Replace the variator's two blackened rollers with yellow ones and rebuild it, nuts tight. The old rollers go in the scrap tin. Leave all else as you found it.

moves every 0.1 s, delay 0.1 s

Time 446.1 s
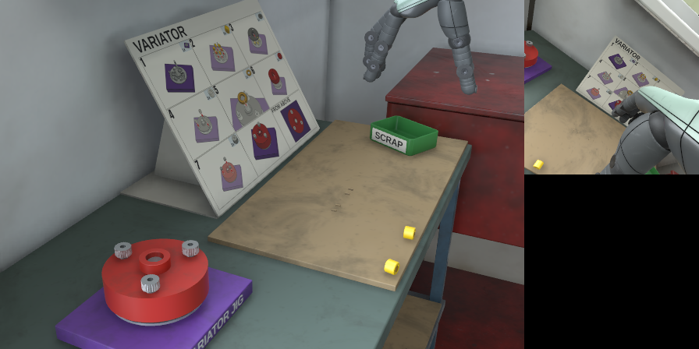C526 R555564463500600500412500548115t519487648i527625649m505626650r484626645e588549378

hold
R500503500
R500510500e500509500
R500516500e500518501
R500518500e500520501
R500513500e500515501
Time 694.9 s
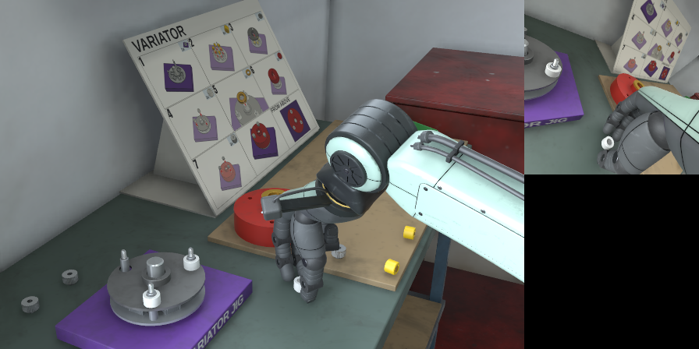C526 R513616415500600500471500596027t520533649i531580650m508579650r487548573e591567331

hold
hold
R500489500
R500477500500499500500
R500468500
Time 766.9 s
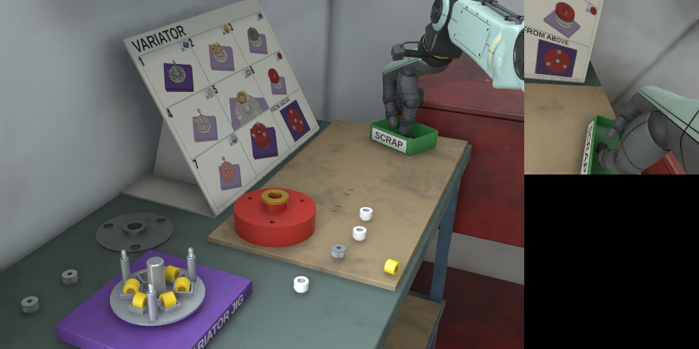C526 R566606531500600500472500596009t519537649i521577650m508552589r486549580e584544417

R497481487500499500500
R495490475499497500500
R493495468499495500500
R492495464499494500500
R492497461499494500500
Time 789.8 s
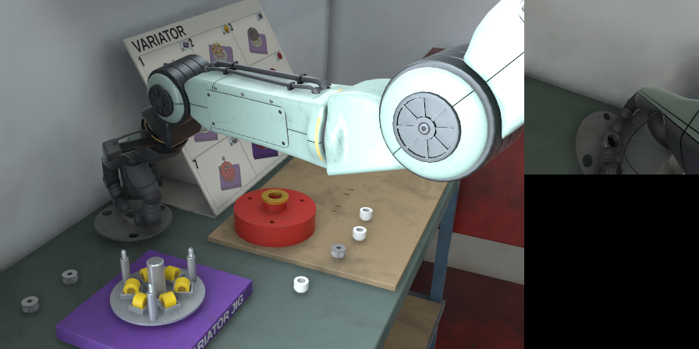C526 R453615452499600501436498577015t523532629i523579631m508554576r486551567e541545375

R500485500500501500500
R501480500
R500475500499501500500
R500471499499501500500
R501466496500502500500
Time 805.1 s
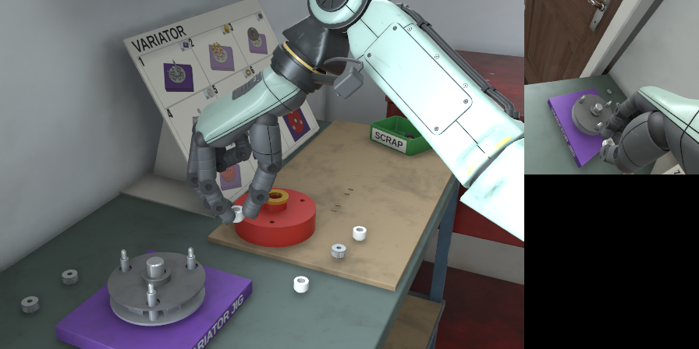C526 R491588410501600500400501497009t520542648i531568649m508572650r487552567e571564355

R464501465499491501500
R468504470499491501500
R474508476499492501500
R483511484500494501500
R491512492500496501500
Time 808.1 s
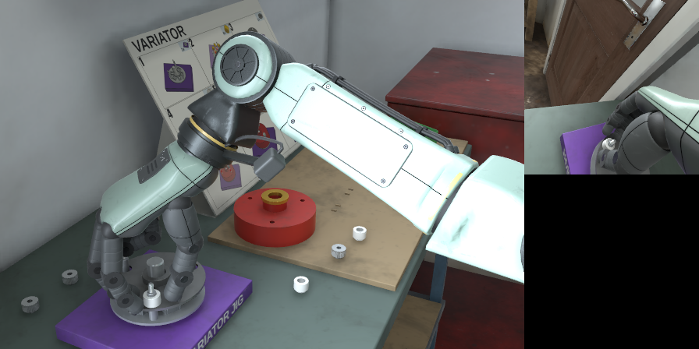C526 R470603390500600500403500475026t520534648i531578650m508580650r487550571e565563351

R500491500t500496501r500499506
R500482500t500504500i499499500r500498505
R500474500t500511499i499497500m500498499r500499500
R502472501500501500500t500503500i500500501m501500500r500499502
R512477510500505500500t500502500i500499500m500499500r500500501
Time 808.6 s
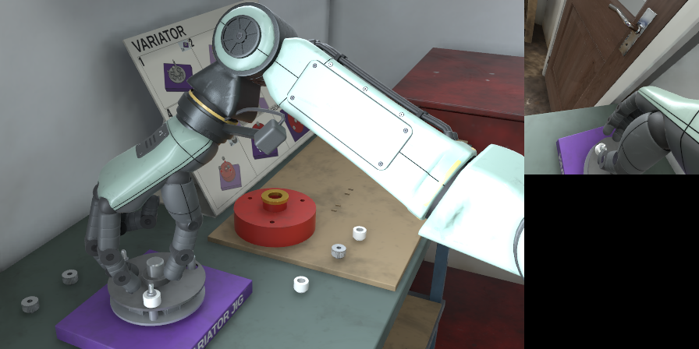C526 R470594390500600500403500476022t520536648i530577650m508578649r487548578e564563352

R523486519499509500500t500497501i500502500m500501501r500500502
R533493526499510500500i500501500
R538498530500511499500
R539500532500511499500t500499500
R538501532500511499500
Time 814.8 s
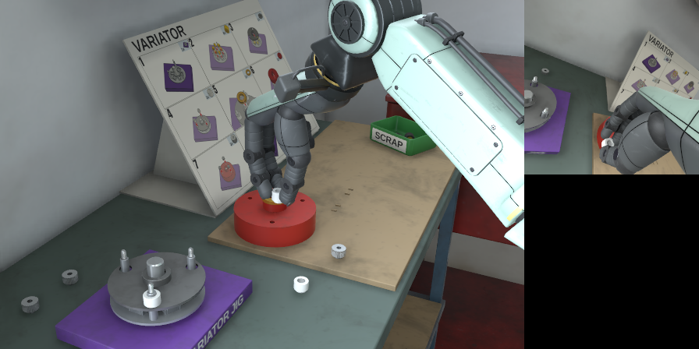C526 R503588423501600500443500582009t520541648i531569650m508570650r487552567e579567344

R459501475500509500500
R461501476500508500500
R466505479499508501500
R473508483499507501500
R484511489500506501500
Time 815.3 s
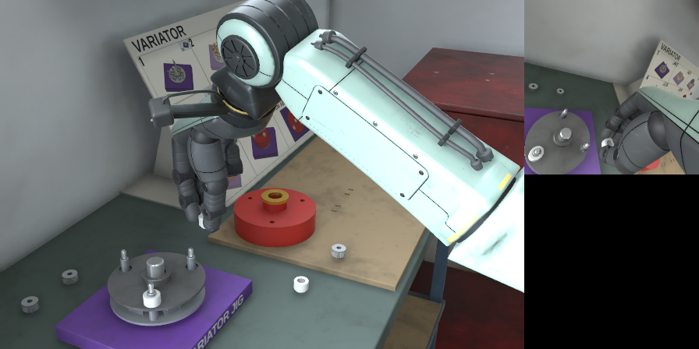C526 R482590410500600500458500591009t520541648i531569650m508570650r487552567e569565345

R492512495500504500500
R497508498
hold
R500500500500500501500
hold
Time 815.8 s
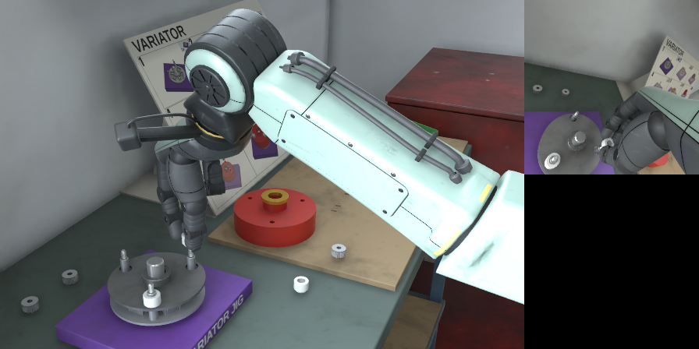C526 R479594408500600500462500593009t520541648i531569650m508570650r487552567e566565344

hold
R500503500
R500507501500501500500
R500510500
R500511500
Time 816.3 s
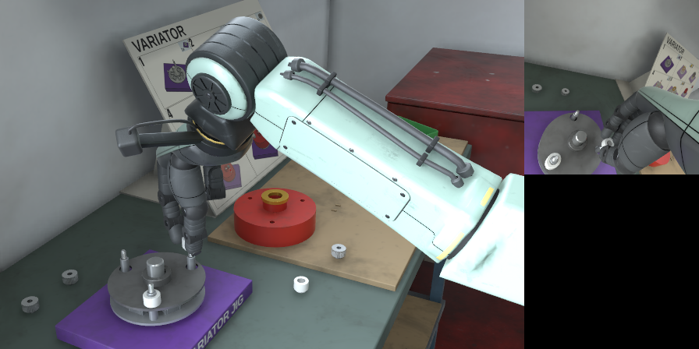C526 R479596408500600500463500593009t520541648i531569650m508570650r487552567e567565344

R500512500
R500511500
R500510500
R500509500
hold
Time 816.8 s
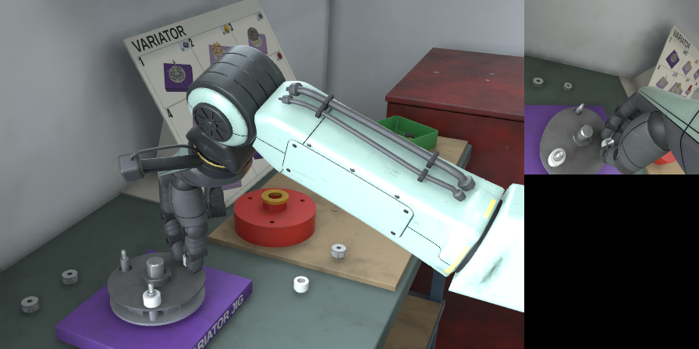C526 R479602408500600500463500593009t520541648i531569650m508570650r487552567e568565343

R500501499
hold
hold
R500501500500500499500t501505499i499497499m500497499
Rt501500500i500500501m500499500
Rt500499500i500501500m500501500
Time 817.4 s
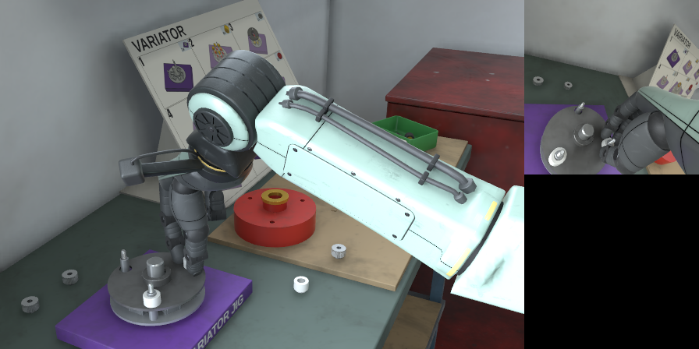C526 R479602408500600500463500593009t520541648i531569650m508570650r487552567e569565343

Ri500501500
Rt500500499i500502500m500501500
Rt500499500i500502500m500502500
Rt500495500i500506500m500506500r500500501
Rt500493500i500511499m500509499r500498505
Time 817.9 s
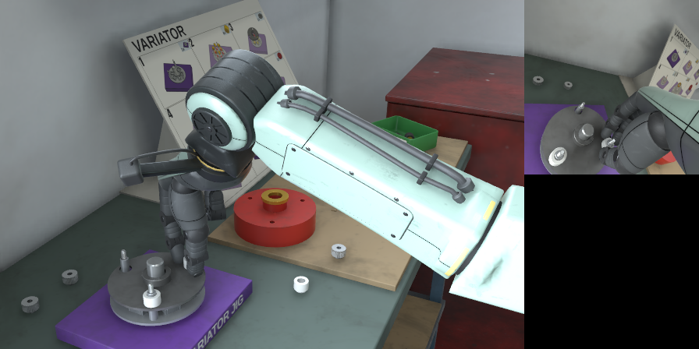C526 R479602408500600500463500593013t520539648i531570650m508572650r487552567e568565343

Rt500492501i500511500r500498506
Rt500493501i500509500m500503500r500499506
R500496499t500494501i500501501r500499507
R500488499t500499500i500497500m500499500r500498507
R499478500t500507499i500499500r500498504
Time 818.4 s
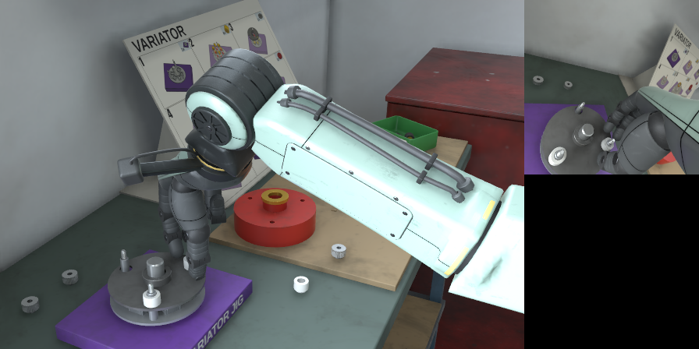C526 R479602408500600500463500593031t520531649i531583650m508580650r487550575e568565343

R499471500t501513498i499498499m500497499r500500499
R508473502t500501500i499500500m501500500r500500501
R522481504500501500500t500501500i500497500m500498500r500501500
R535490507500502500500t499494501i501499501m500501501r500500502
R543496509500502500500
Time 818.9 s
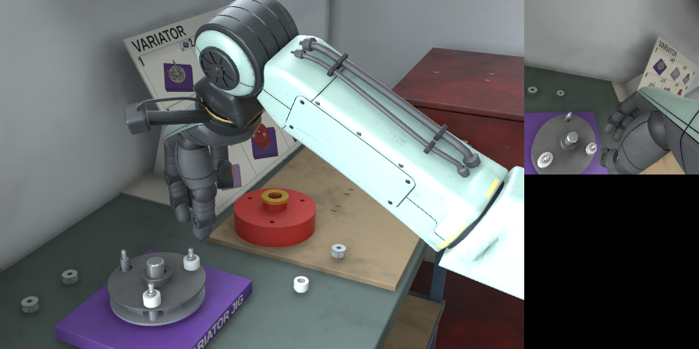C526 R483589409500600500464500593023t520537648i530580650m508578649r487549579e568565344

R547501510499502499500
R547506510500503499500
R540516508
R531529505500502499500
R520535504500503500500
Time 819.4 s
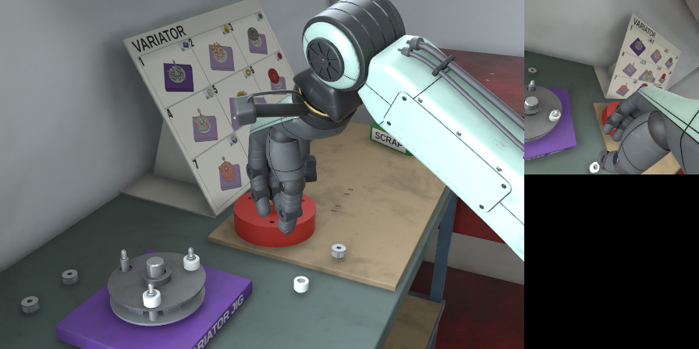C526 R507592414500600500467500594026t519534649i531579650m508579650r487549580e583568337

R509534502
R502529501500502500500
R500522500
R500513499
R501505499
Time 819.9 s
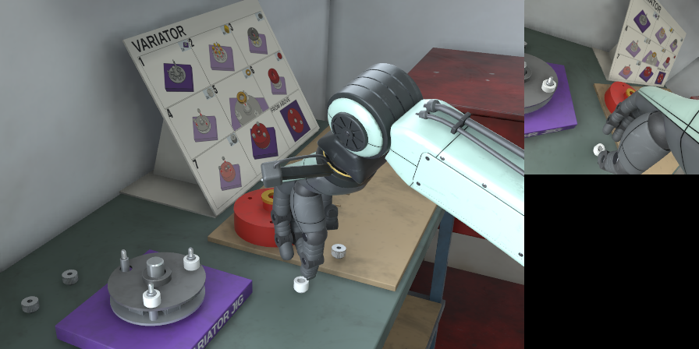C526 R513608415500600499471501596026t519533649i531579650m508579650r487549580e590568332

hold
hold
hold
R499503501
R500507501
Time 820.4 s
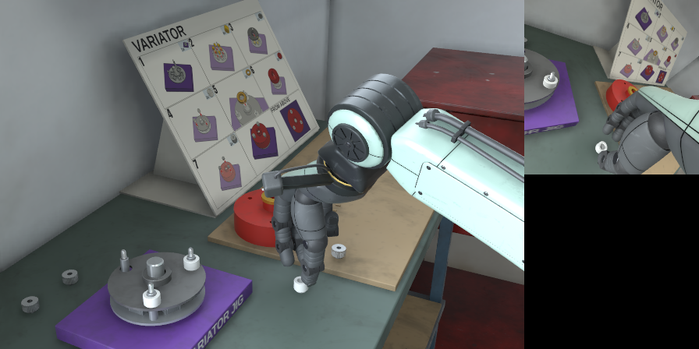C526 R513610415500600500471500596026t519533649i531579650m508579650r487549580e590568332

R500510500
R500511500
R500509500
R500507500
R500504500
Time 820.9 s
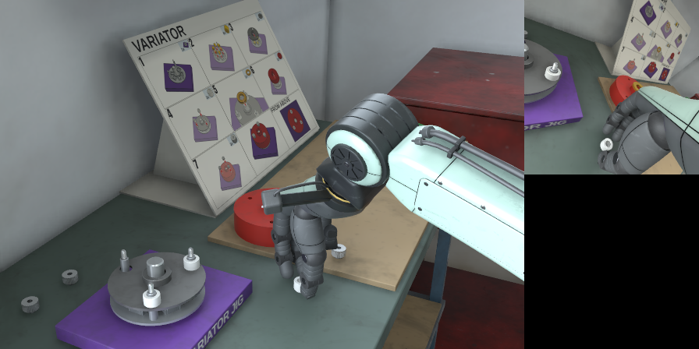C526 R513615415500600499471500596026t519533649i531579650m508579650r487549580e590568332

hold
hold
Rt500502500i500497500m500498500
Rt500505500i500493500m500495500
Rm500494500
Rt500504500i500493499m500494499
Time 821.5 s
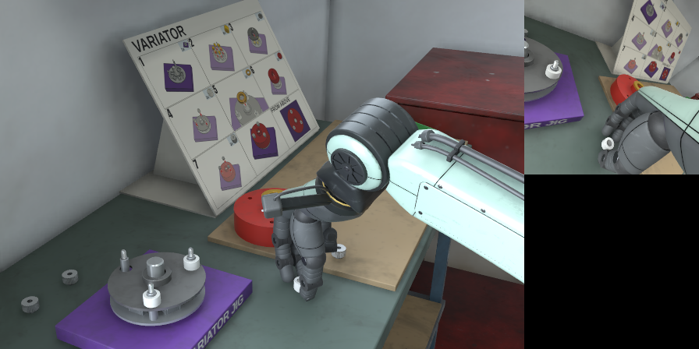C526 R513615415500600500471500596020t519536649i531575651m508576650r487549580e591568331

Rt500504500i500493499m500494499
Rt500504500i500494500m500495500
Rt500499500i500497500m500496500
Rt500504499i499499499m500499499
Rt501510497i498498498m500498498r500500497
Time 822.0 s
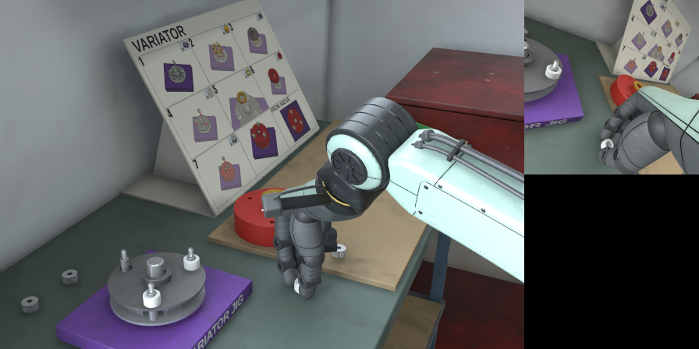C526 R513615415500600500471500596012t519538649i531568650m508569650r487549580e591568331

Rt502515496i498496498m500497498r500500496
Rt501513496m500496498
Ri499493498m500494498r500500497
Rr500500497
Rt501510497r500500497
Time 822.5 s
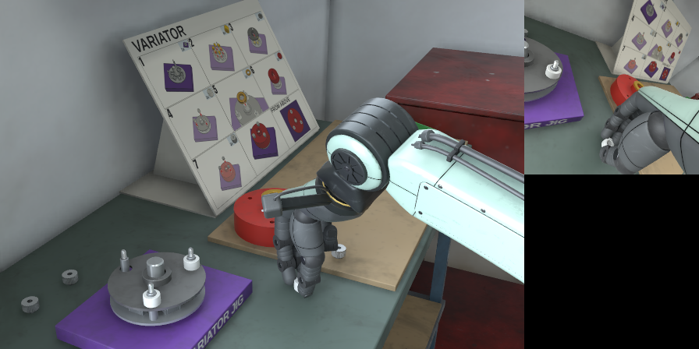C526 R513615415500600500471500596009t520541648i531569650m508571650r487549575e591568331

Rm499494497r500501497
R500499500r500501497
R500492500
R500484500r500501497
R500473500500503499500
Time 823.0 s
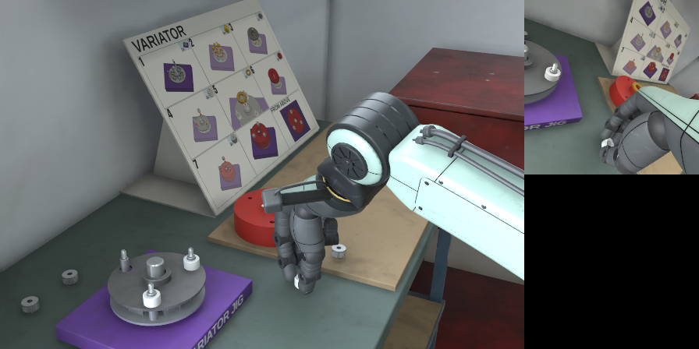C526 R513613415499600500471500596009t520541648i531568650m508570649r487550571e591568331

R499464500500506499500
R493458499500508500500r500501498
R486458498500509500500
R473466496500510499500
R460477494499511499500
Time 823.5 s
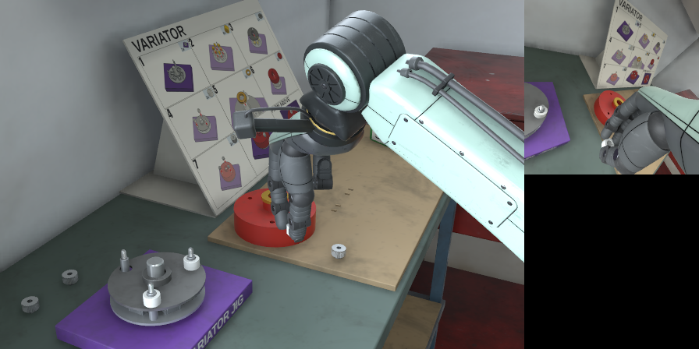C526 R508593414499600501484499599009t520541648i531568650m508570649r487551567e584568337

R452488493499510500500
R450496492500509500500
R451499492500508500500
R451499492499508500500
R452500493499508500500
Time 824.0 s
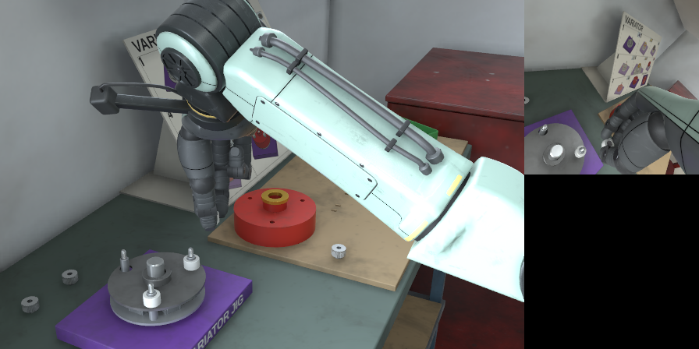C526 R482588410500600500502500600009t520541648i531568650m508570649r487551567e561563346

R454502493500508500500
R460504494500507501500
R468507495500506501500
R480510497500505501500t500511497m500495498
R490511498500504501500
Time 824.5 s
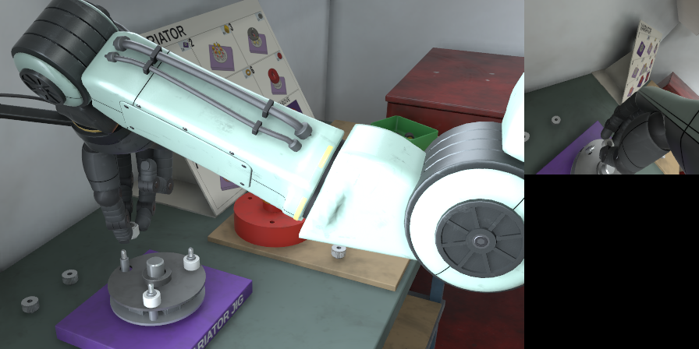C526 R460591407501600500516500599009t520541648i531568650m508570649r487551567e540554350

R496507499
R499503500
hold
hold
R500502501
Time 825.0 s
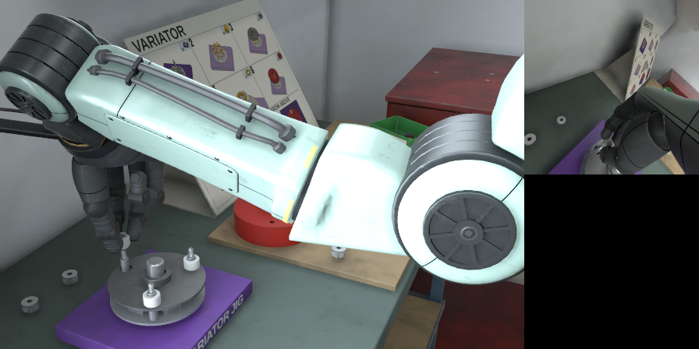C526 R459594407500600500519500598009t519541648i531568650m508570649r487551567e537552350

R500504502
R500508501
R500512500
R500513500
R500513500
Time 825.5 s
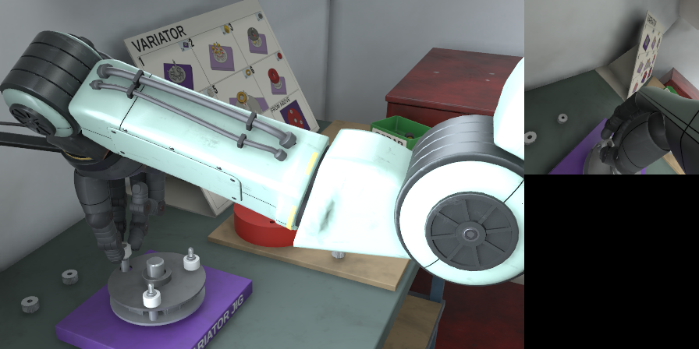C526 R459598407500600500519500598009t519541648i531568650m508570649r487551567e538553350

R500512500
R500509500
R500505500
hold
hold
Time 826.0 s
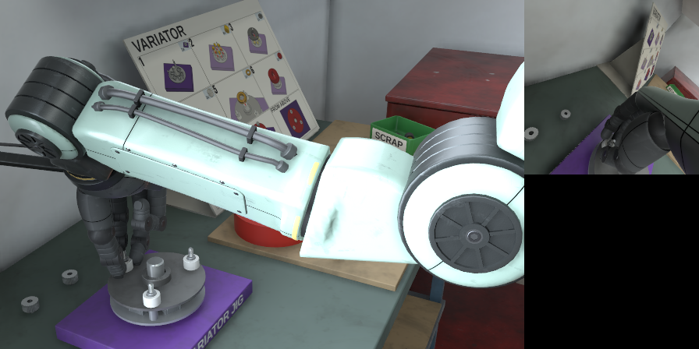C526 R459603407500600500519500598009t519541648i531568650m508570649r487551567e538553350

Rt500506499i500497499m500497499
Rt499500500i500499500m500499500
Rt500499500i500501500m500501500
hold
Rt500499500i500501500m500501500
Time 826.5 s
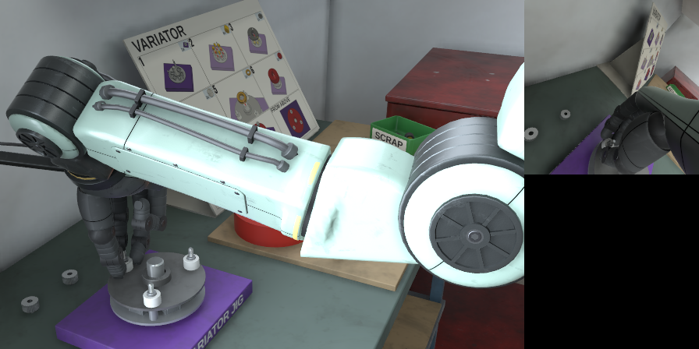C526 R459603407500600500519500598011t519540648i531569650m508571650r487551567e538553350

Rt500498500i500501500m500501500
Rt500494500i500506500m500505500r500500501
Rt501491500i500510499m500508499r500498506
Rt501490501i500509500m500509500r500497508
Rt501492501i500504500m500505500r500497508
R500496500t501494501m500501501r500499506
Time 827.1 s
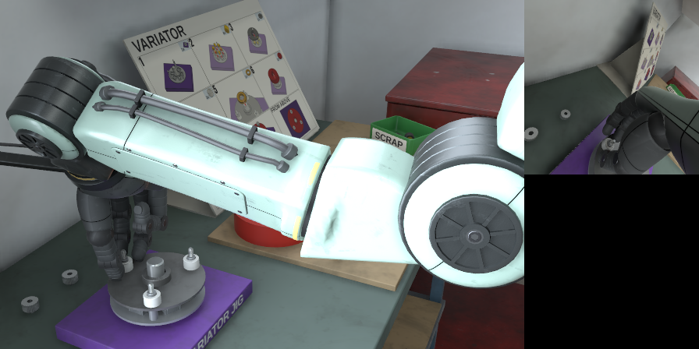C526 R459603407500600500519500598026t519533648i531578649m508579649r487549572e538553350

R500488500t500499500r500500505
R500478500t500505499
R500470500t500511498i499497499m500498499r500500499
R507472506500497499500t500503500i499500500m500499500r500500501
R518481517500492499500t500502500i500499500m500497499r500500499
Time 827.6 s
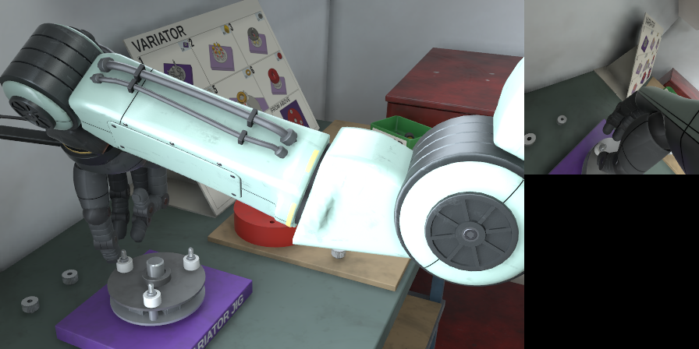C526 R459594407499600500519500598026t520534648i531578650m508580650r487548579e538552350

R529491528500487500500t500497501i500501501m500500501r500500502
R536496535500485500500r500500501
R540499538500485500500t500494500i500505500m500505500
R540500538500485500500t500491501i500508500m500508500
R539500538501485500500t500491500i500509500m500508500
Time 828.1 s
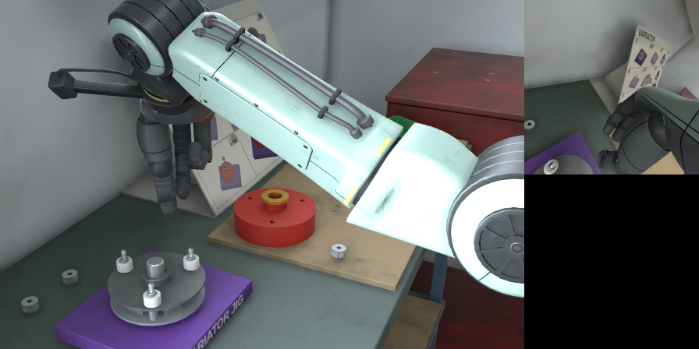C526 R475588423500600499495501600027t520533648i530579650m508579650r487548580e551558353

R538500537501486500500
R539501537500486500500
R539503537500485500500
R534508533501485500500
R528516526501485500500
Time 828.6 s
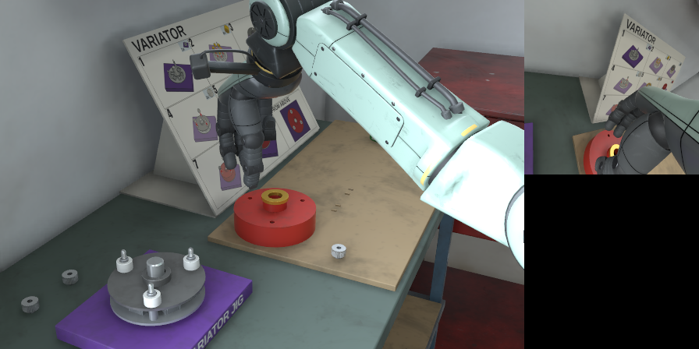C526 R496589443500600499467501594044t520525648i530588650m508587650r487548580e565562358

R518521517500488500500
R509520509500491500500
R503514503501495500500
R501506500
hold
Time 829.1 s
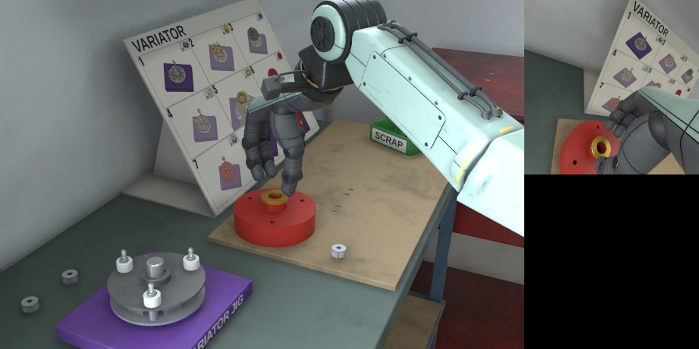C526 R505598452500600500448501586044t520524648i530588650m508587650r487548580e571563360

hold
hold
R499504500
R499508500
R500510500
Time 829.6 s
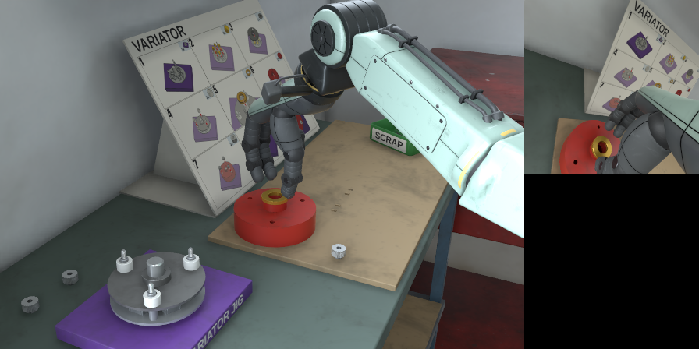C526 R505599452500600500448500586044t520524648i530588650m508587650r487548580e571563359

R500510500
R500509499
R500508499
hold
hold
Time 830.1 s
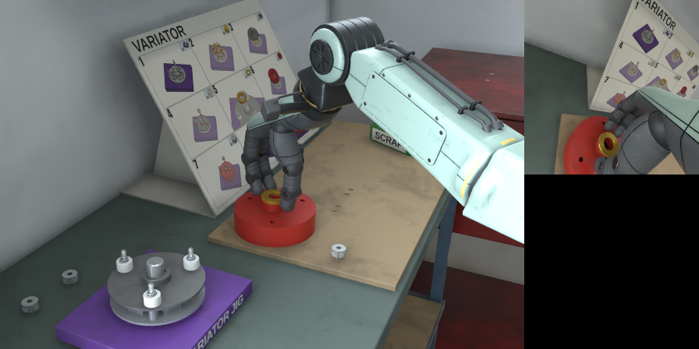C526 R505604452500600500448500586044t520524648i530588650m508587650r487548580e572563359

hold
Rt500504501i500496500m500496500
Rt500505501i500495500m500494500
Rt500505500i500495500
Rt500506500i500494500m500494500
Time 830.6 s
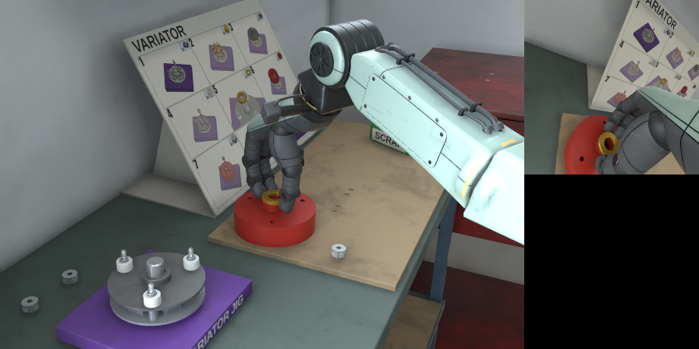C526 R505604452500600500448500586037t520528649i530584650m508583650r487548580e572563358

Rt500501500i500495500m500499500
Rt500502499i500499499m500498499
Rt500507498i500498499m500496498r500500499
Rt501512497i500497499m500494498r500500496
hold
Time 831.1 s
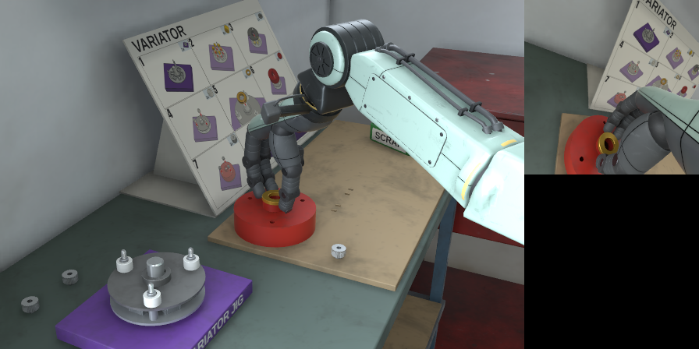C526 R505604452500600500448500586034t520529649i531582650m508582650r487548579e572563358

R500500500t500510498i499496499r500500496
Ri499495499m500494498r500500497
Rr500500497
Rr500500497
R500496500t501510498r500501497
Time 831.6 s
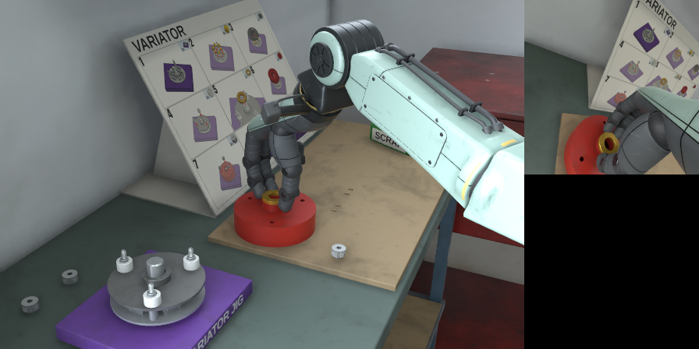C526 R505604452500600500448500586033t520530648i531581650m508582650r487548574e572563358

R500488500r500501497
R499479498500498500500r500501497
R496471494500494500500
R490470486500490500500r500501498
R482475475500489500500t501511498m500493498
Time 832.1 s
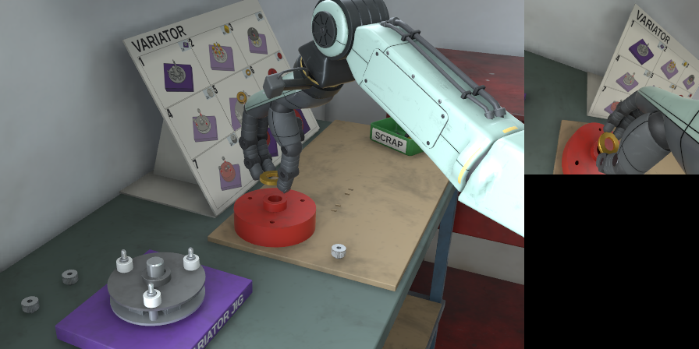C526 R504594450500600501443499582033t520530648i531581650m508582650r487550569e571563359

R475484466499489500500t501513498i499494499r500502498
R473493461499489500500
R472498460499490500500t501513497
R472500460499490500500
R472500461500490500500
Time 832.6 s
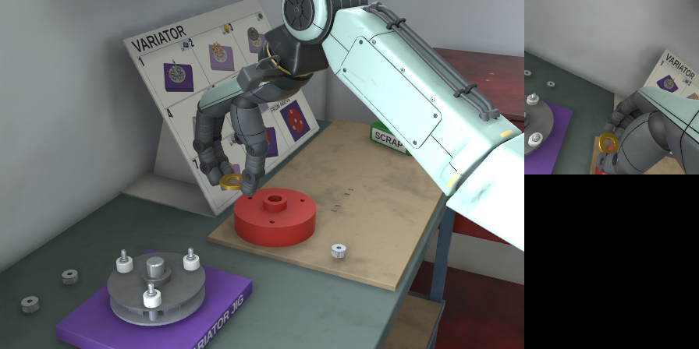C526 R490588430500600500428500569032t520530649i531581650m508582650r487552567e569563355

R472500461500491500500
R472501461499491500500t500511498i499495499
R474503462499490501500t500512497
R477506467499490501500i499494498m500492497
R481511473499491500500t501513497
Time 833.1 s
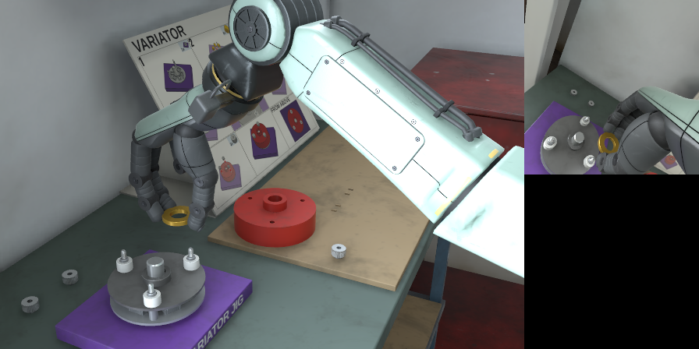C526 R474589409500600501416500554032t520530649i530581650m508582650r487552567e567564350

R487514482499493500500
R493515491500495501500
R498512497500497501500
Rt500509498i500497499m500495498
R500500500
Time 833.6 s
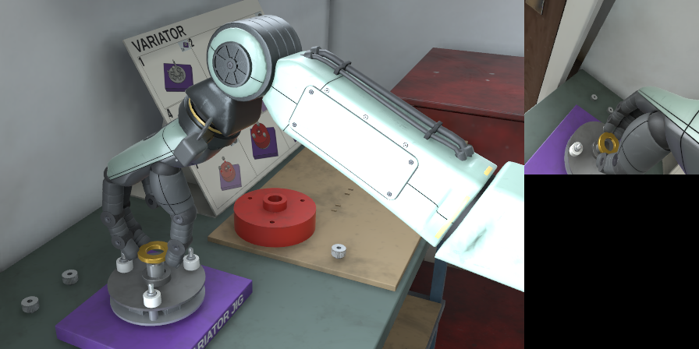C526 R470596402500600500411500546032t520530649i530581650m508582650r487552567e567564347

hold
Rm500495499
R500501500
R499505500
R499508500
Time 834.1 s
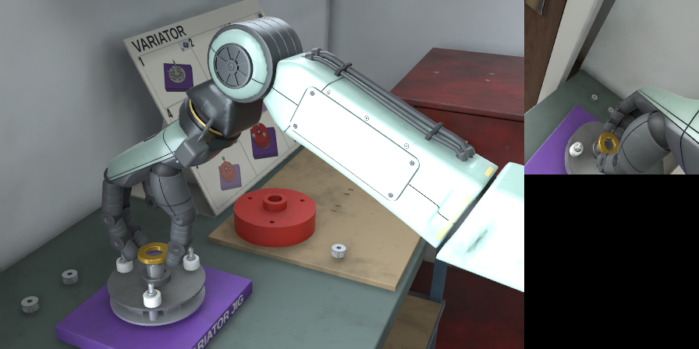C526 R469596402500600500411500546033t520530648i531581649m508582650r487552567e567564347

R500511500
R500511500
R500510500
R501508499t501510498m500494498
Rt501511498i499495500
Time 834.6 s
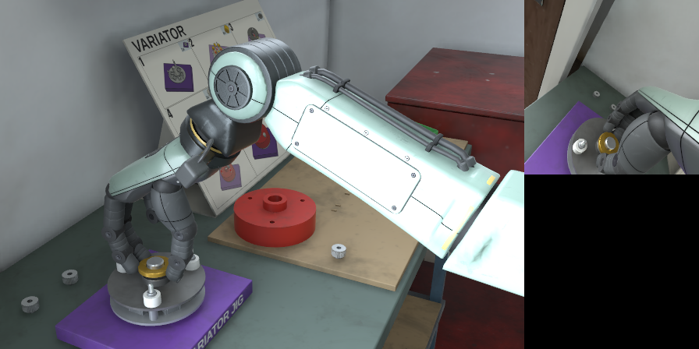C526 R469601402500600500411500546033t520530648i531581649m508582650r487552567e568565347

Rt501513497i499495499m500493497
Ri499494499m500493498
hold
Rt500507499i500497500m500497499
Rt500499500i500500501m501500500
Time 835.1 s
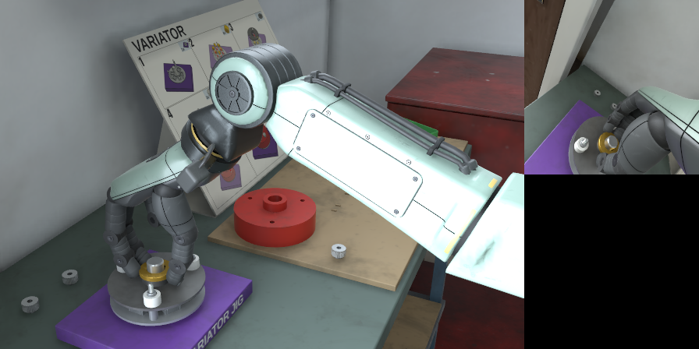C526 R469602402500600500411500546032t520530648i531581650m508582650r487552567e568565346

Ri500501500m500501500
Rt500499500
Rt500499500i500501499m500501500
Rt500499500i500502500m500502500
Rt500495500i500506500m501506500r500500501
Rt500496500m501507500r500498506
Rt500497500m501507500r500497508
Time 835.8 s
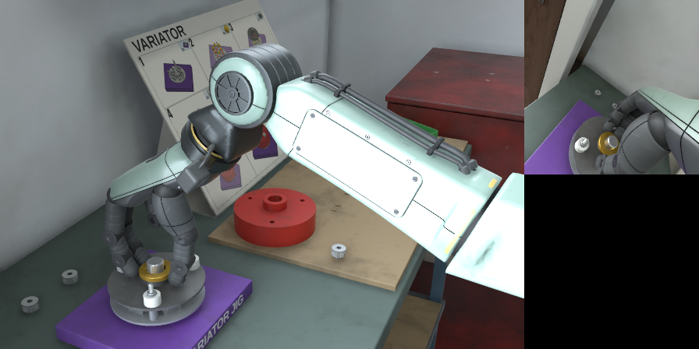C526 R469602402500600500411500546038t520527649i531584650m507584650r487552567e568565346

Rm501507500r500497508
R498495499500499500500r500499506
R498487500r500500504
R498479500m502504501r500500503
R500472500m501501500
